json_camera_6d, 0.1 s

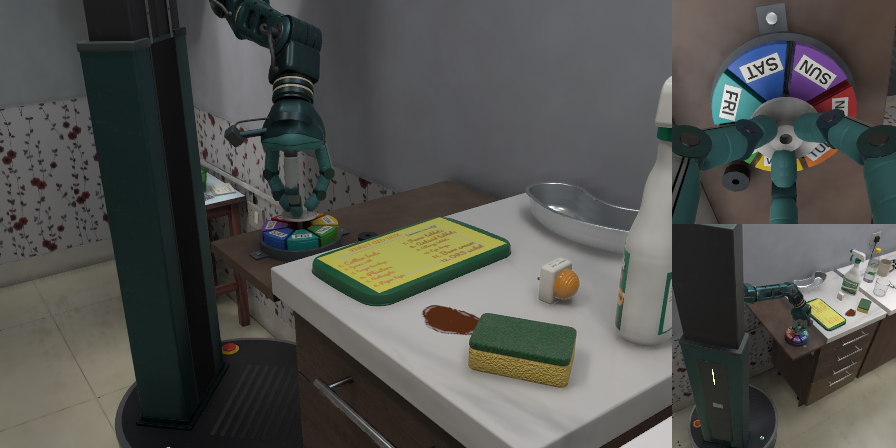R -58 -30 1052, 3 92 38, 8 -38 92, 17, tips 0 -14 152, 15 8 152, -16 9 152. Base. Camera 391, -4 -93 -37
{"arm": {"position": [-0.058, -0.030, 1.052], "rotation": [-0.997, 0.002, 0.083, 0.076, -0.383, 0.921], "gripper": 0.017, "thumb": [0.000, -0.014, 0.152], "index": [0.015, 0.008, 0.152], "middle": [-0.016, 0.009, 0.152]}, "base": [0.000, 0.000, 0.000]}

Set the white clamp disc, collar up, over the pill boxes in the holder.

{"arm": {"position": [-0.057, -0.022, 1.055], "rotation": [-0.996, 0.004, 0.084, 0.076, -0.381, 0.921], "gripper": 0.002, "thumb": [0.000, -0.009, 0.149], "index": [0.008, 0.006, 0.149], "middle": [-0.008, 0.004, 0.148]}, "base": [0.000, 0.000, 0.000]}
